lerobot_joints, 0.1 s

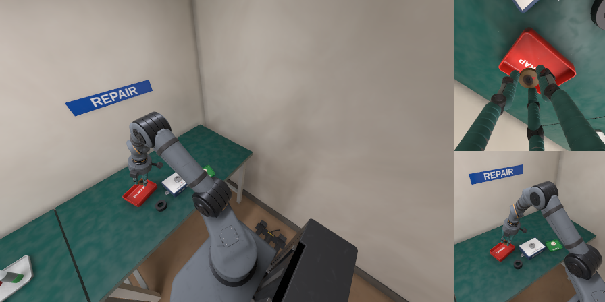R joints 24 -30 43 97 14 28 -116, 684 38 100, 28 18 -94, -95 -10 -30, 35. Torso joints 769. Camera -6 106 809, 48 -55 -69, -76 -65 0
{"j1.pos": 23.6, "j2.pos": -30.2, "j3.pos": 43.0, "j4.pos": 96.6, "j5.pos": 14.5, "j6.pos": 28.0, "j7.pos": -116.2, "grip.pos": 27, "t1.pos": 769.5}

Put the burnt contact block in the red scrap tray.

{"j1.pos": 21.8, "j2.pos": -31.0, "j3.pos": 46.7, "j4.pos": 93.6, "j5.pos": 18.8, "j6.pos": 24.5, "j7.pos": -114.3, "grip.pos": 21, "t1.pos": 769.5}
